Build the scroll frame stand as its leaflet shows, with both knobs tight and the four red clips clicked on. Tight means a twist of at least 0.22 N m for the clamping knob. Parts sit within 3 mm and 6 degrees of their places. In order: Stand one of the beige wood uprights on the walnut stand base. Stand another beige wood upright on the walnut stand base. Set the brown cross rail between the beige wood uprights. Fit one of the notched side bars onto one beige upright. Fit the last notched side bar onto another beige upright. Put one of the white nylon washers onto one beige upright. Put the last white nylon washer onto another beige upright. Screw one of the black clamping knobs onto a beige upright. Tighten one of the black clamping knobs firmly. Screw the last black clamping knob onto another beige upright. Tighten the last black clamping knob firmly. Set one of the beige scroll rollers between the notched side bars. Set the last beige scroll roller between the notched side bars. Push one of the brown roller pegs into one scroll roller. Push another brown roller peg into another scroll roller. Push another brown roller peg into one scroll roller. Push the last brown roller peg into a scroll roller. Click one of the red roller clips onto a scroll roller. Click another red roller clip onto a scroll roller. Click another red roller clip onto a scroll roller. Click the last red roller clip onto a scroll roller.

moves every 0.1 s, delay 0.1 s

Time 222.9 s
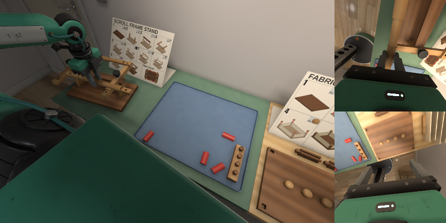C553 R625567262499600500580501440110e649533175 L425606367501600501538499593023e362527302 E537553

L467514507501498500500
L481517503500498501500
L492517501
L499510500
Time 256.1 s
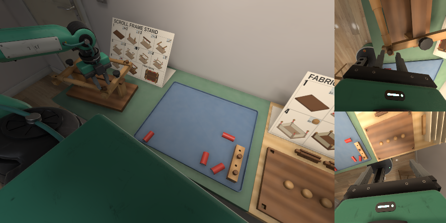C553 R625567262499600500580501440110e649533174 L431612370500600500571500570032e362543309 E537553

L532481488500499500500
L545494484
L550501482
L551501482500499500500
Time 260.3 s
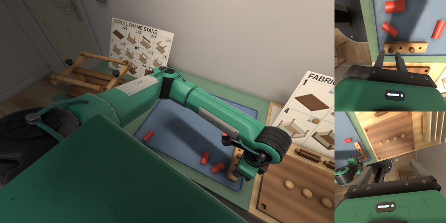C553 R624567262499600500580501440110e648533174 L564640287500600500564500577032e496592350 E537553

L499506500
L499513500
L499515500
L499514500
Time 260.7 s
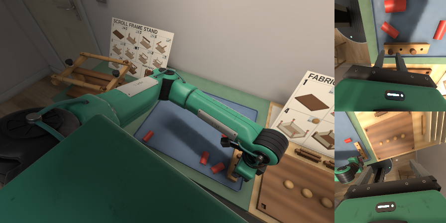C553 R624567262499600500580501440110e648533175 L564644287500600500563500577032e496593350 E537553

L499512501
L499508501
L499504500
hold
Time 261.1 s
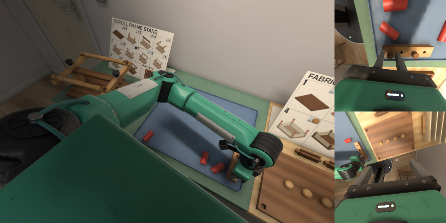C553 R624567262499600500580501440110e648533174 L564649287500600500563500577032e495595349 E537553

hold
L499499499500500500468
hold
hold
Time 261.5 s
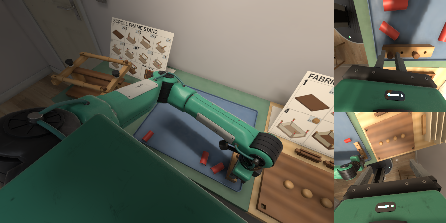C553 R624567262499600500580501440110e648533175 L564649287500600500563500577018e495595349 E537553

hold
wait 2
L499488500
L499475500
L498463500
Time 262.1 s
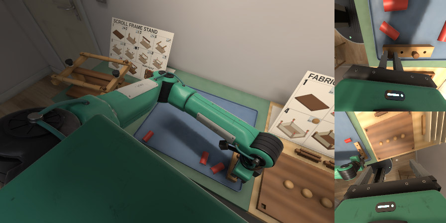C553 R624567262499600500580501440110e648533174 L564647287500600500563500577016e495594349 E537553

L495458503
L482463514500501500500
L468472526
L460480533
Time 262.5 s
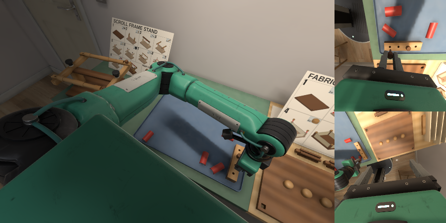C553 R624567262499600500580501440110e647533175 L561631290500600500564500577016e493587353 E537553

L458483534
L458484534500501500500
L459484535
L458485535
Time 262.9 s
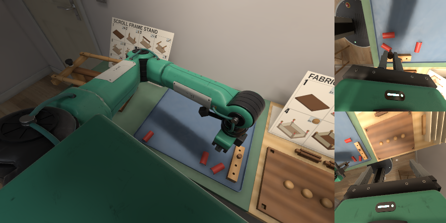C553 R625567262499600500580501440110e648533174 L544623304501600500565499576016e473581362 E537553

L458485535
L458485534500501501500
L458484534
L458484534
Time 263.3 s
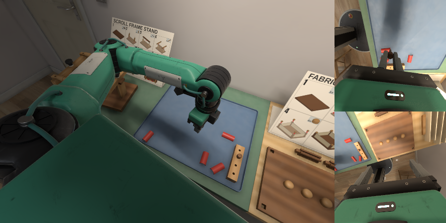C553 R625567262499600500580501440110e648533174 L527617320501600500565500576016e447574366 E537553

L458485534
L458486533500501500500
L456487532
L455488531
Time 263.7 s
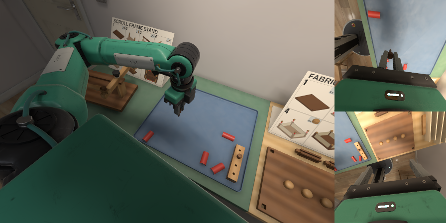C553 R625567262499600500580501440110e648533174 L509610335501600500566500575016e421568363 E537553

L454489529
L452490527
L452491526500501501500
L452491526
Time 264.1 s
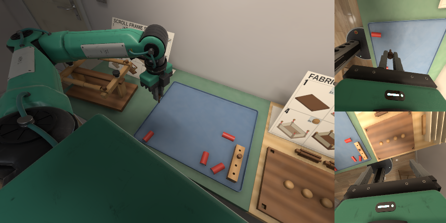C553 R625567262499600500580501440110e648533174 L489606348501600500566500575016e396561351 E537553

L451491525
L451492525501501500500
L451492525
L451492524
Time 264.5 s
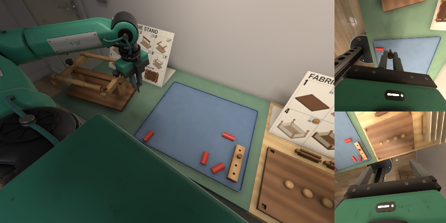C553 R625567262499600500580501440110e648533174 L468602359501600500568500574016e378554336 E537553

L451493524500500500500
L450494523
L449495521e483492472
L448496518500501501500e485494473
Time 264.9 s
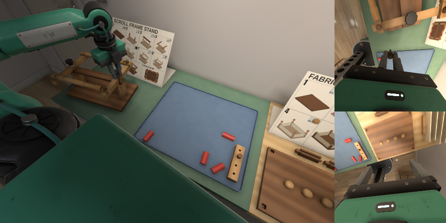C553 R625567262499600500580501440110e649533174 L447600371501600500568499573016e367548321 E537553

L448497517e487494475
L447498516e489495477
L447499515501500500500
L447500513501501500500
